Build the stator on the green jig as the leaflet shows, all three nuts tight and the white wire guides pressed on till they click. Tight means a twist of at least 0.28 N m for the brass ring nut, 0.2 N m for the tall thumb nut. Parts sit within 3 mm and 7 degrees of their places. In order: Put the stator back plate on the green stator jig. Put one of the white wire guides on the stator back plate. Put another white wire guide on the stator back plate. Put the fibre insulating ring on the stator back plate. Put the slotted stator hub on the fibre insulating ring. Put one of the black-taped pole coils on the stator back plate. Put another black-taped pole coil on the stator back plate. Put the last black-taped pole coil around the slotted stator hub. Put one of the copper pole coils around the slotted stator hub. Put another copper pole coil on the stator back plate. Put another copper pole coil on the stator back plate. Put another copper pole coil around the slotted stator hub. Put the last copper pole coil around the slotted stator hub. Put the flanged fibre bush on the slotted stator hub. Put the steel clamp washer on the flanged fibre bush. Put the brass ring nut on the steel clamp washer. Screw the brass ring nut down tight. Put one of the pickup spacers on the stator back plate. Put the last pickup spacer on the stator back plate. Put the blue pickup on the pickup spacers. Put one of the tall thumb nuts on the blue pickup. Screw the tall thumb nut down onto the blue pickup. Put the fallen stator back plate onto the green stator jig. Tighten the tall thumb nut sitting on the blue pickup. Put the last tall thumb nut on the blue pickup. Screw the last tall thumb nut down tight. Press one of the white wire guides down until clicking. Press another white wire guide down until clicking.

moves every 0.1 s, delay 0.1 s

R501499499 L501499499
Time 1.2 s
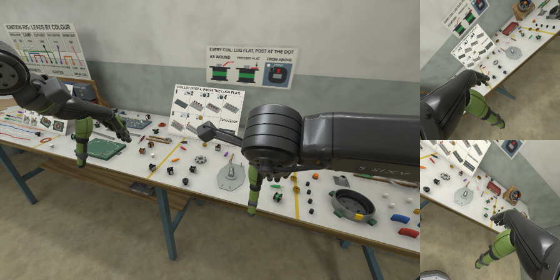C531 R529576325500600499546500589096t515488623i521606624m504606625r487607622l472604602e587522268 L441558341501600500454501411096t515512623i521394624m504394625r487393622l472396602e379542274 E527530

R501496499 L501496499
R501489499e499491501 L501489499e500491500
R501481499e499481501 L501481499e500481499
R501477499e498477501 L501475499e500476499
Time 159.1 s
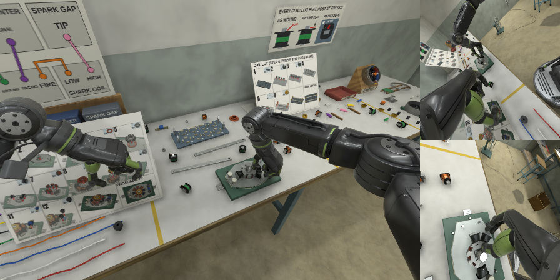C541 R548629358478597510590524465028t515524625i524566626m506567625r490543556l478542551e581560303 L446592320500600500403500474038t515489614i515417615m506457574r490460566l479461560e378579268 E506541

R500452499t500493500i500510500m500509501r500497504l501498505
R500456498r500497504l500499503e500475500
R501473499m500504500r500500506l501497504e499485500
Rl501498503e499497500
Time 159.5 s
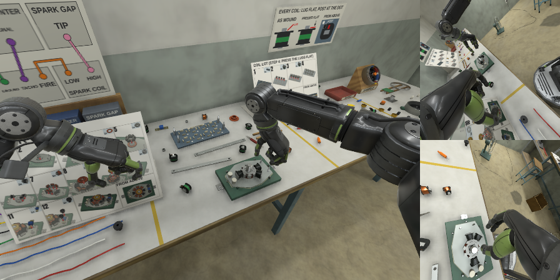C541 R548610358478597510590524465042t515518625i524575626m506575626r490540560l478540555e583550303 L446592320500600500403500474038t515489614i515417615m506457574r490460566l479461560e378579268 E506541

hold
Rr500500502
Rl500501501
hold
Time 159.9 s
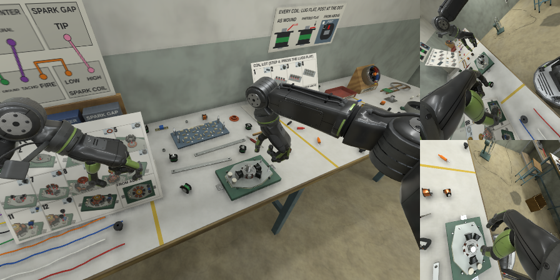C541 R548609358478597510590524465044t515517625i524576626m506576625r490540565l479538558e583550302 L446592320500600500403500474038t515489614i515417615m506457574r490460566l479461560e378579268 E506541

B502497505
Rl500500501 B509487517
B518474534
B526464548
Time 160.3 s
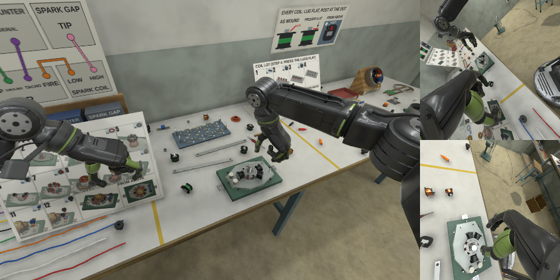C541 R549608358478597510591524465044t515517625i524576626m506576625r490540566l479539559e585550304 L447592320500600500403500474038t515489614i515417615m506457574r490460566l479461560e380579269 E506541

B530459555
B531459556
B526464549
B518475535
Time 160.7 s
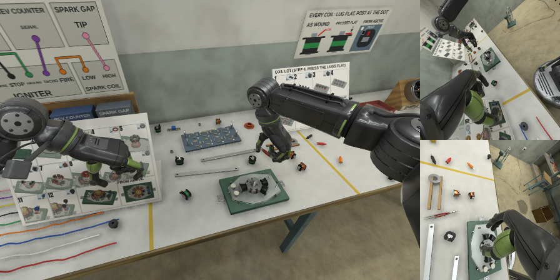C541 R549609358477597510590525465044t515517625i524576626m506576625r490540566l479539559e582550303 L447592320500600500403500474038t515489614i515417615m506457574r490460566l479461560e377580269 E506541

B509488518
hold
hold
hold
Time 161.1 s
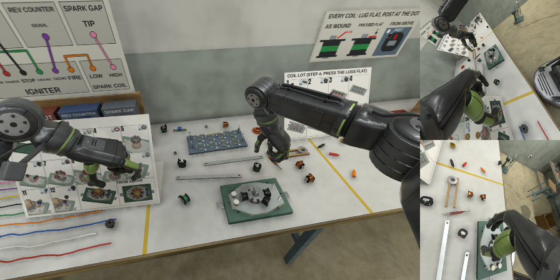C541 R548609357478597510590524465044t515517625i524576626m506576625r490540566l479539559e582550302 L446592319500600500403500474038t515489614i515417615m506457574r490460566l479461560e376579266 E506541

hold
hold
R503500500
hold
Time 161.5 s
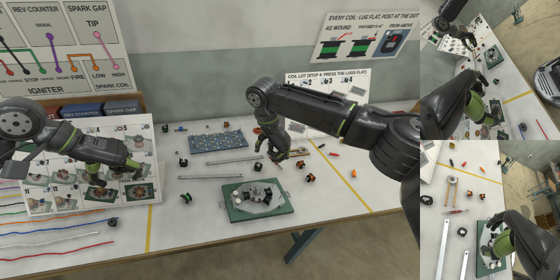C541 R548609358478597510590524465044t515517625i524576626m506576625r490540566l479539559e583550303 L447592320500600500403500474038t515489614i515417615m506457574r490460566l479461560e378579268 E506541

hold
hold
R512500499501496501500
R525501499501491503500
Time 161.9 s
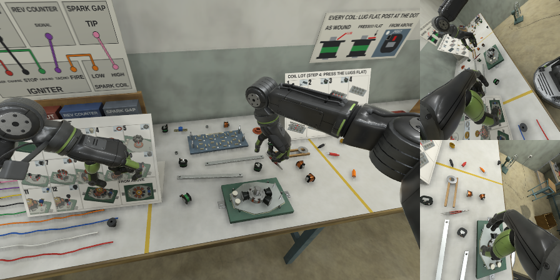C541 R548608358478597510590524465044t515517625i524576626m506576625r490540566l479539559e583550303 L446592320500600500403500474038t515489614i515417615m506457574r490460566l479461560e378579268 E506541

R536502499501487505500
R542502499501485505500
R544502499501484505500
R543502499501484506500e532501479
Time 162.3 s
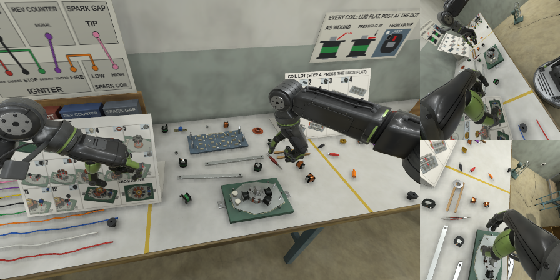C541 R562610358471595506594530482044t515517625i524576626m506576625r490540566l479539559e596550296 L446592320500600500403500474038t515489614i515417615m506457574r490460566l479461560e378579268 E506541

R544502500501484506500e529501479
R545503500500484505500e525501479
R543507499500484505500
R541512499500484505500
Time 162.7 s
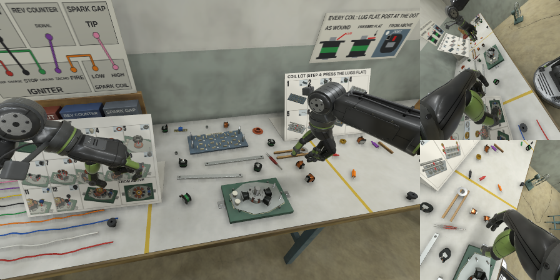C541 R581611358461592498592539505044t515517625i524576626m506576625r490540566l479539559e609551287 L446592320500600500403500474038t515489614i515417615m506457574r490460566l479461560e378579268 E506541

R534521500499484505500
R525529501499484505500
R515530500499486504500
R506524500499490503500
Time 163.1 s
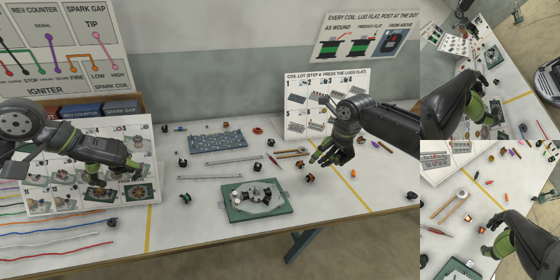C541 R595620357455588486584547526044t515517625i524576626m506576625r490540566l479539559e614556282 L446592320500600500403500474038t515489614i515417615m506457574r490460566l479461560e378579268 E506541

R501513499500495501500
R500503499500498500500
hold
hold
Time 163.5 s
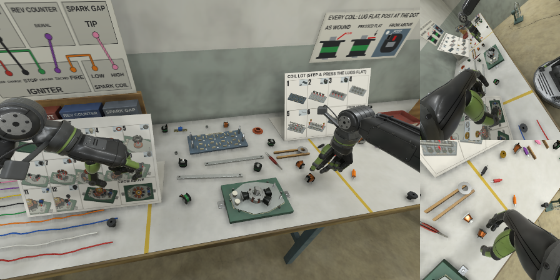C541 R597627357454587480580550534044t515517625i524576626m506576625r490540566l479539559e613560282 L446592320500600500403500474038t515489614i515417615m506457574r490460566l479461560e378579268 E506541

R498508500
R496518501
R497522500
R499519500e495506504
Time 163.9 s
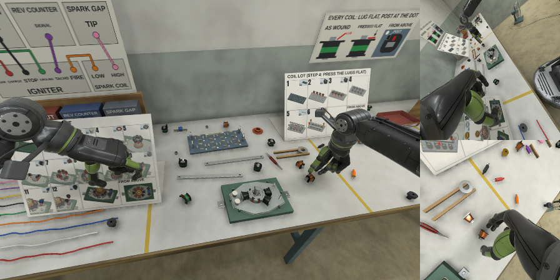C541 R596631358454587480580550534044t515517625i524576626m506576625r490540566l479539559e612562283 L446592320500600500403500474038t515489614i515417615m506457574r490460566l479461560e378579268 E506541

R500514499
R500507499
R500503499
hold
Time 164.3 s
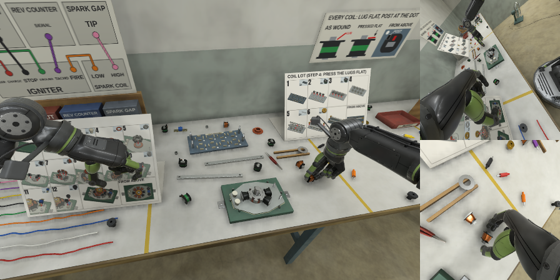C541 R596638358454587480580550534044t515517625i524576626m506576625r490540566l479539559e611564284 L446592320500600500403500474038t515489614i515417615m506457574r490460566l479461560e378579268 E506541

Ri500501500
Rt500506500i500495500m500495500
hold
Rt500505500i500495500m500495500
Rt500505500i500495500m500495500
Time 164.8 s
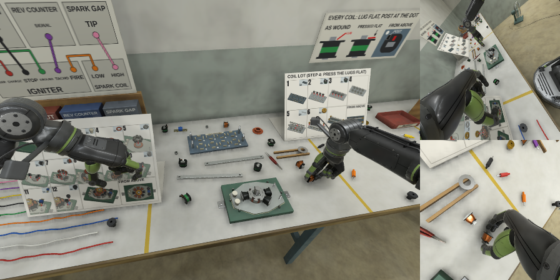C541 R596639358454587480580550534036t515521625i524571626m506572625r490540566l479539559e610564284 L446592320500600500403500474038t515489614i515417615m506457574r490460566l479461560e378579268 E506541

Rt500505500i500495500m500495500
Rt500505500i500495500m500495500
Rt500501500i500494500m500495500
Rt500503499i500498499m500499499
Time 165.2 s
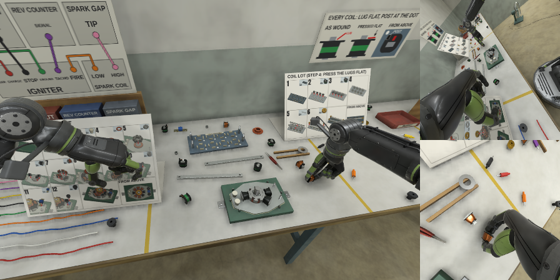C541 R596638358454587480580550534025t515526625i524566626m506567625r490540566l479539559e610564284 L446592320500600500403500474038t515489614i515417615m506457574r490460566l479461560e378579268 E506541

Rt501508498i500498499m500498499r500500498l500500499
Rt501513496i499497498m500497498r500500497l501500497
Rt501512497i499496499
Ri499494499m500495499r500500497l501501497
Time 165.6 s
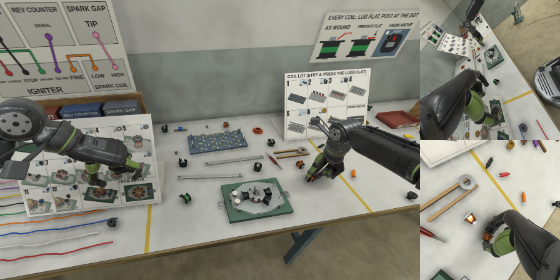C541 R596638358454587480580550534022t515528624i524565625m507565625r490540564l479539558e611564284 L446592320500600500403500474038t515489614i515417615m506457574r490460566l479461560e378579268 E506541

Rr500500497
Rm499495498r500500497l500500498
Rr500500497l500500498
hold
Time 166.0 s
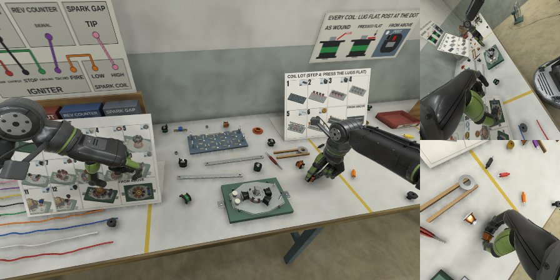C541 R596638358454587480580550534021t515528624i524564626m506565625r491540561l479540555e610564284 L446592320500600500403500474038t515489614i515417615m506457574r490460566l479461560e378579268 E506541

R499495499m500496499r499501497l500501498
R500490498
R500480499
R500472499t501510498i499494498m500495499r500501499l500501499
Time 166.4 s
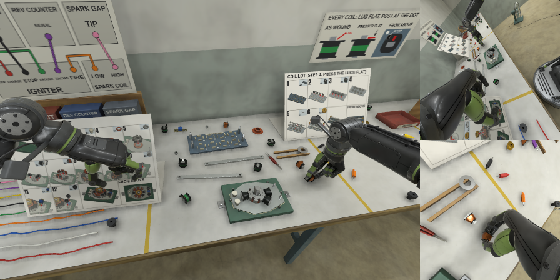C541 R596637358454587480580550534020t515529624i523564626m506565625r490541558l479540552e611564284 L446592320500600500403500474038t515489614i515417615m506457574r490460566l479461560e378579268 E506541

R500468499
R501471499
R500482499r500501499
hold
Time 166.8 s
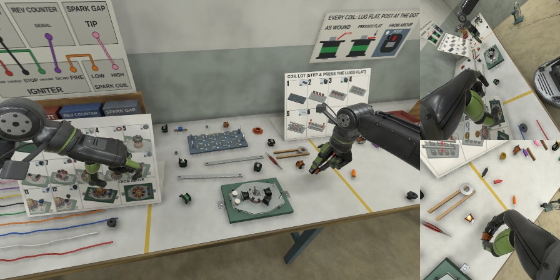C541 R596625358454587481580550534020t515529624i523563625m506564625r490541557l478541552e613559283 L446592320500600500403500474038t515489614i515417615m506457574r490460566l479461560e378579268 E506541

hold
hold
R498486499501496498500
R494472498502492496500
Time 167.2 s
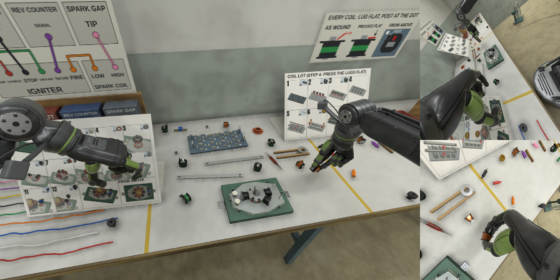C541 R596623358455587480580550535020t515529624i523563625m506564625r490542556l478541551e613558283 L446592320500600500403500474038t515489614i515417615m506457574r490460566l479461560e378579268 E506541

R481465495502490495500e502482500
R467468491502488495500e499483501
R456479489503487494500e496488504
R451491488503487494500e492493508
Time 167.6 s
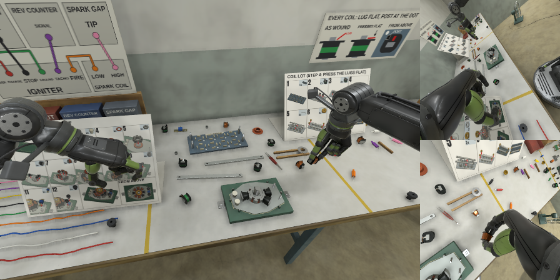C541 R586609356465591477576542550020t515529624i523563625m506564625r490542556l478541551e614552282 L446592320500600500403500474038t515489614i515417615m506457574r490460566l479461560e378579268 E506541

R449497487503487495500e490494509
R449499487504486495500
R448500486504486495500
R450502488505487495500
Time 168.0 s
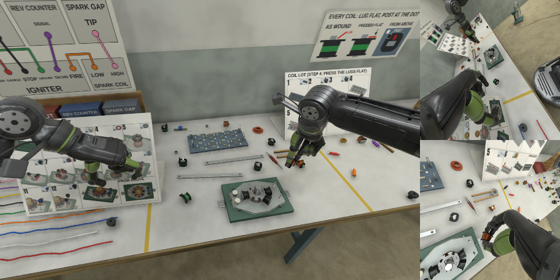C541 R564608350479595476567532567020t515529624i523563625m506564625r490542556l478541551e610548286 L446591320500600500403500474038t515489614i515417615m506457574r490460566l479461560e378579268 E506541

R458516489504488496500t500510498m500495498r500501500
R468528491504489497500
R483532495
R495529497501498500500e494513504
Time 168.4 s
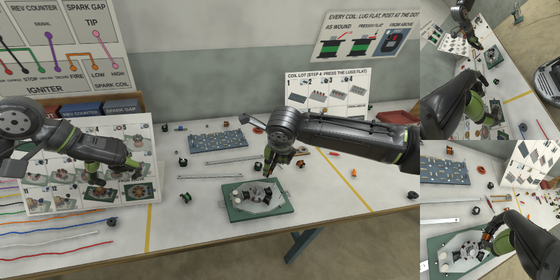C541 R547617346489597479556523579020t515529624i523563625m506564625r490543556l478541551e603551292 L446592320500600500403500474038t515489614i515417615m506457574r490460566l479461560e378579269 E506541

R501517499
hold
hold
hold
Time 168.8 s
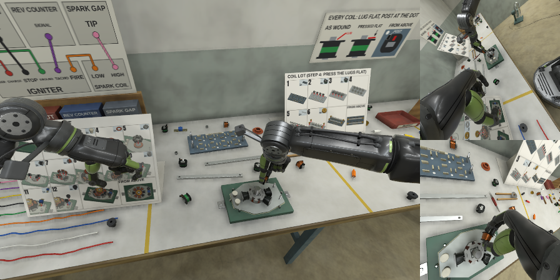C541 R547624346489597480556523580020t515529625i523563625m506564625r490543556l478541551e601555293 L446592320500600500403500474038t515489614i515417615m506457574r490460566l479461560e378579268 E506541

hold
R500500498500501500500
R500501496499503500500
R500503497
R500504499
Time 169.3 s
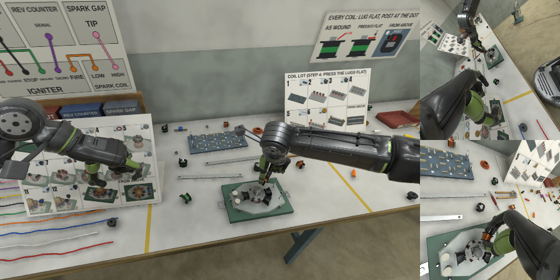C541 R547624346488597479558524578020t515529625i523563625m506564625r490543556l478541551e601555293 L446592320500600500403500474038t515489614i515417615m506457574r490460566l479461560e378579268 E506541

R501508499
R501510498
R500507497
R500503497
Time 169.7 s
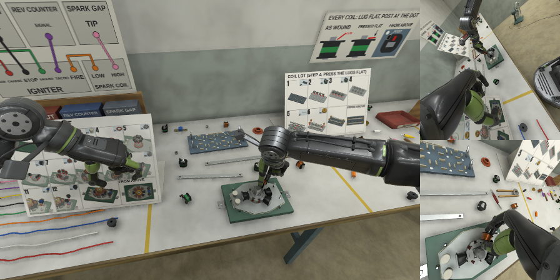C541 R546628345488597479558524578020t515529625i523563625m506564625r490543556l478541551e600557293 L446592320500600500403500474038t515489614i515417615m506457574r490460566l479461560e378579268 E506541

R500502498
R501502499
R501503499
R501504499
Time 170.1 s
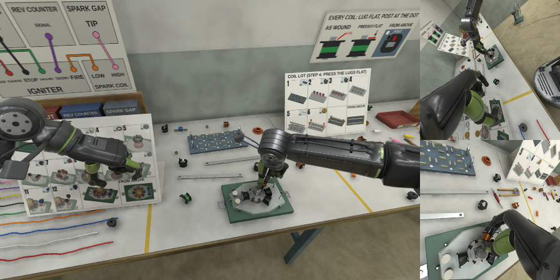C541 R546630345488597479558524578020t515529625i523563625m506564625r490543556l478541551e600558294 L446592320500600500403500474038t515489614i515417615m506457574r490460566l479461560e378579268 E506541

hold
hold
hold
R501502499
R501504499
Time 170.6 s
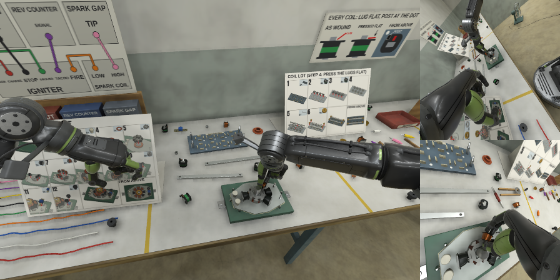C541 R546631345488597479558524578020t515529625i523563625m506564625r490543556l478541551e600559294 L446592320500600500403500474038t515489614i515417615m506457574r490460566l479461560e378579268 E506541

hold
Rt500508498i500496499m500496498
R501499500t500503500i500499500m500499500
Rt500499500i500501500m500501500
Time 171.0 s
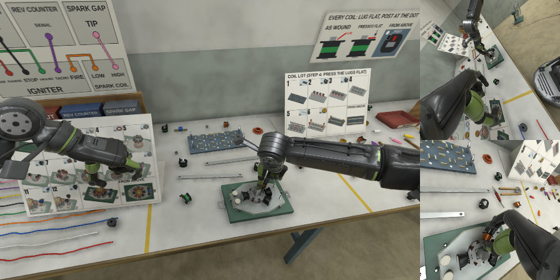C541 R546632345488597479558524578020t515529625i523563625m506564625r490543556l478541551e600560294 L446592320500600500403500474038t515489614i515417615m506457574r490460566l479461560e378579268 E506541

R502499500t500497500i500503500m500503500
R502499500i500503500m500503500
Rt500498500
hold
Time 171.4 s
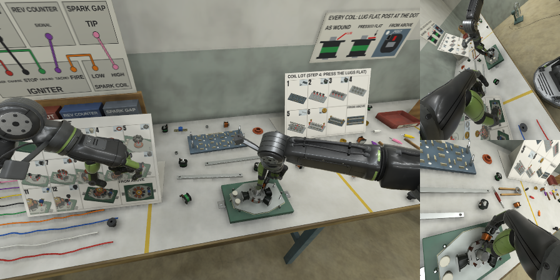C541 R547632346488597479558524578025t514526625i524566625m506567625r490543556l478541551e600560294 L446592320500600500403500474038t515489614i515417615m506457574r490460566l479461560e378579268 E506541

hold
R501493499
R501487500
R501478500e500487501
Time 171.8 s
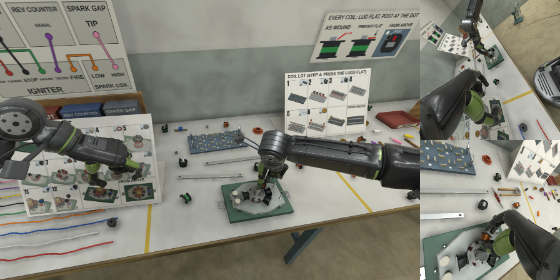C541 R547630346488597479558524578027t514525625i524567625m506568625r490543556l478541551e600559293 L446592320500600500403500474038t515489614i515417615m506457574r490460566l479461560e378579268 E506541

R502471499r500499502l500499501e503483499
R511464498499498501500i500501500r500498506l501498506e512482493
R522462497497496502500t501496500i500505500m500505500r500499505e520483485
R536472496496494503500t501492500i500509500m500509500l500499502e527487478
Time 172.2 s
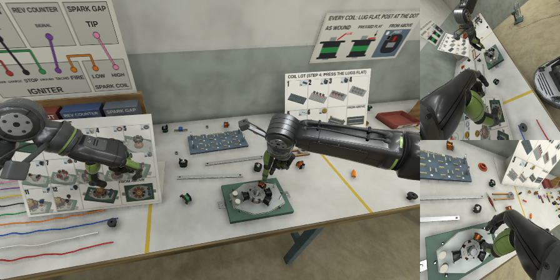C541 R550617346488597478556525579028t514525625i524568625m506568625r490541560l479540555e603553292 L446593320500600500403500474038t515489614i515417615m506457574r490460566l479461560e378579268 E506541

R546485494496493504500r500500502l500500502
R552492494496493504500
R553496494495494503500r500500502
R552497494495494503500r500500502l500500502
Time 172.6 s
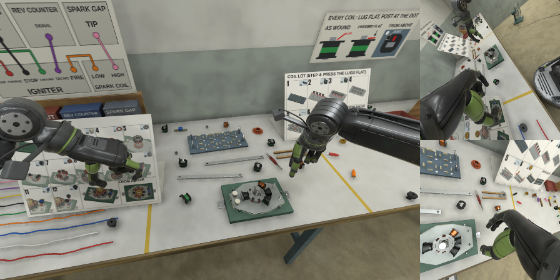C541 R570611343485594470546534582044t515518625i524576625m506576625r490541563l479539558e615550281 L446592320500600500403500474038t515489614i515417615m506457574r490460566l479461560e378579268 E506541

R551497495495493503500
R552497495495493502500r500500502e514499479
R552496494496494502500r500499501e511498483
R551496494496494502500e509498484
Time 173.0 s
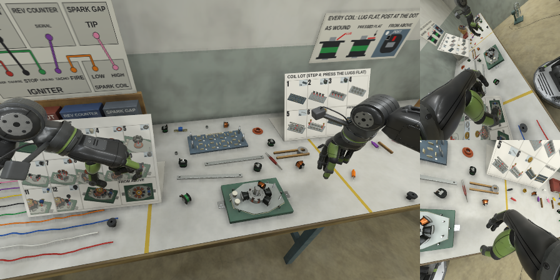C541 R592610341484591461536542583044t515517625i524576625m506577625r490541565l478539560e623551270 L446593320500600500403500474038t515489614i515417615m506457574r490460566l479461560e378579268 E506541

R549497494495493502500
R542497495495494501500
R531498496497496501500
R517499497
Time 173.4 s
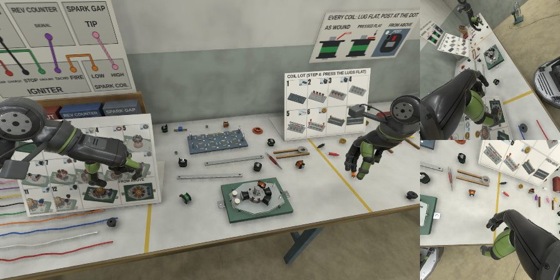C541 R612609339485587453528549583044t515517625i524576625m506577625r490540566l478539560e626550265 L446592320500600500403500474038t515489614i515417615m506457574r490460566l479461560e377579268 E506541

R505499498500499500500
hold
hold
hold
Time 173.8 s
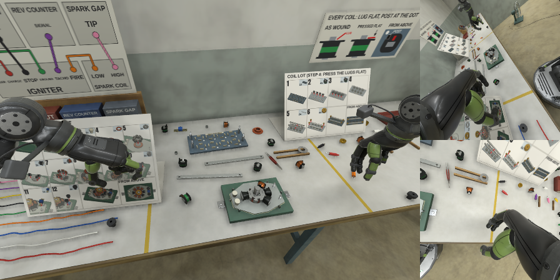C541 R615609338485587453526550583044t515517625i524576625m506577625r490540566l478539560e626551265 L446592320500600500403500474038t515489614i515417615m506457574r490460566l479461560e378579268 E506541

hold
B499498503
B498491513
B496482527
B494473541
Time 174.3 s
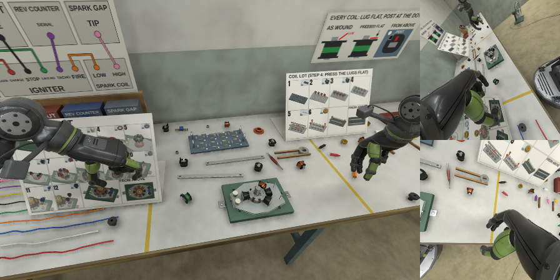C541 R615608338485587453526550583044t515517625i524576625m506577625r490540566l478539560e627551264 L447592320500600500403500474038t515489614i515417615m506457574r490460566l479461560e379579268 E506541

R504500498 B492465553
B491459561
B490455568
B490453571
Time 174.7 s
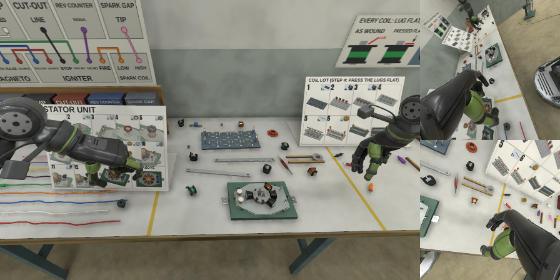C541 R615608338485587453526550583044t515517625i524576625m506577625r490540566l478539560e627551264 L447592320500600500403500474038t515489614i515417615m506457574r490460566l479461560e378579269 E506541

B490453571
B491454568
B491458563
B492464554
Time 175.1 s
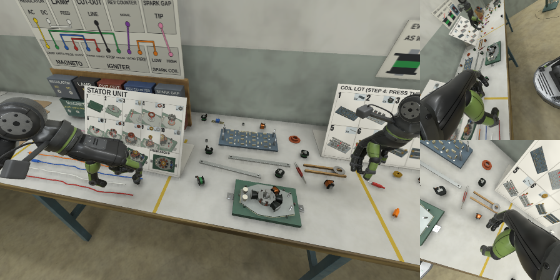C541 R615609338485587453526550583044t515517625i524576625m506577625r490540566l478539560e626551265 L446592320500600500403500474038t515489614i515417615m506457574r490460566l479461560e378579269 E506541

B494472543
B495481530
B497490516
hold
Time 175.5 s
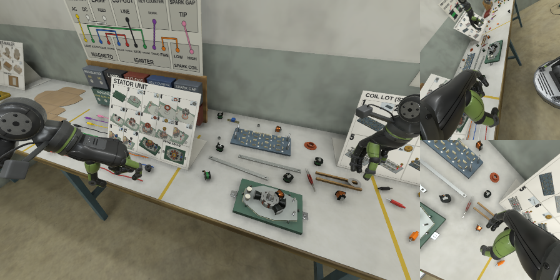C541 R614609338485587453526550583044t515517625i524576625m506577625r490540566l478539560e625551265 L446592320500600500403500474038t515489614i515417615m506457574r490460566l479461560e376579269 E506541

hold
hold
hold
hold
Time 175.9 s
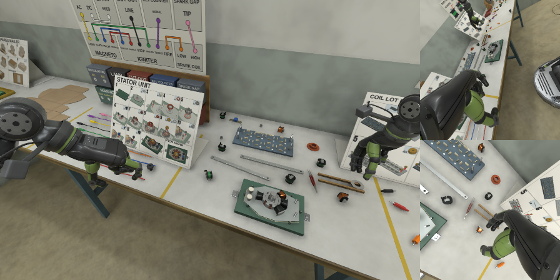C541 R615608338485587453526550583044t515517625i524576625m506577625r490540566l478539560e626551265 L446592320500600500403500474038t515489614i515417615m506457574r490460566l479461560e378579268 E506541

R502517498
R502535497
R503542497500501500500
R503538497
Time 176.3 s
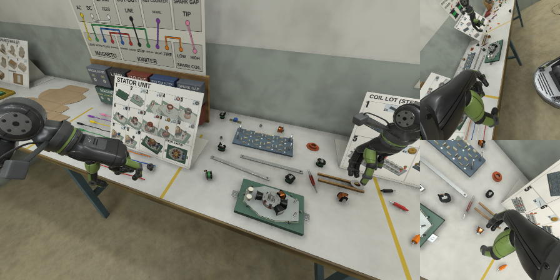C541 R615616338485587453526550583044t515517625i524576625m506577625r490540566l478539560e626554265 L446592320500600500403500474038t515489614i515417615m506457574r490460566l479461560e378579269 E506541

R502523497
hold
R499499499
hold
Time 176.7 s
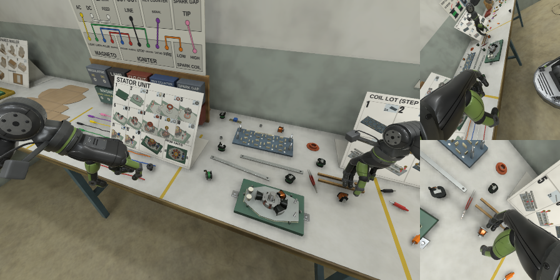C541 R616627337484587453527550583044t515517625i524576625m506577625r490540566l478539560e626558265 L446592320500600500403500474038t515489614i515417615m506457574r490460566l479461560e377579268 E506541

hold
hold
hold
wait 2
R498508501500501500500
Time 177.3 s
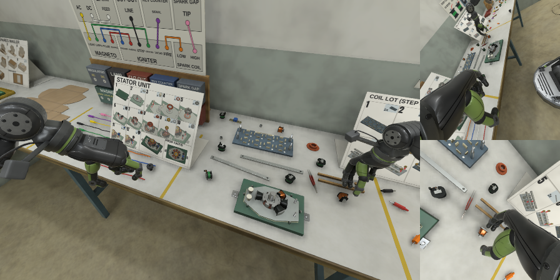C541 R616627337484587453527550583044t515517625i524576625m506577625r490540566l478539560e626558265 L446592320500600500403500474038t515489614i515417615m506457574r490460566l479461560e378579268 E506541

R497518503
R498522502
R499520500e497505504
R500513499
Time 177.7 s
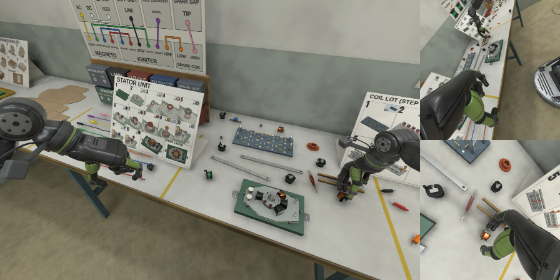C541 R615635338484587453527550582044t515517625i524576625m506577625r490540566l478539560e625560267 L446592320500600500403500474038t515489614i515417615m506457574r490460566l479461560e378579268 E506541

R500507499
hold
hold
R500501499
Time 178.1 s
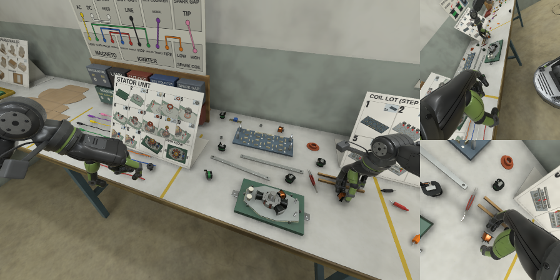C541 R615638338484587453527549583043t515517625i524576625m506575625r490540566l478539560e624561268 L446592320500600500403500474038t515489614i515417615m506457574r490460566l479461560e378579269 E506541

Rt500506500i500495500m500496500
Rm500496500
Rt500506499i500495500m500495500
Rt500505499i500495500m500495500
Rt500504500i500495500m500495500
